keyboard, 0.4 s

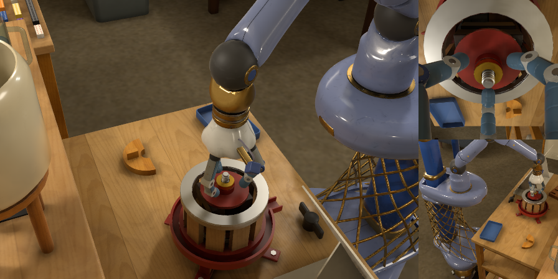R 48 661 614, 0 100 1, -99 0 11, 49, tips 0 -33 147, 28 16 147, -28 16 146. Base. Camera 843, 2 68 74, 100 -3 0

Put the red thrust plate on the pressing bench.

> f8 w1
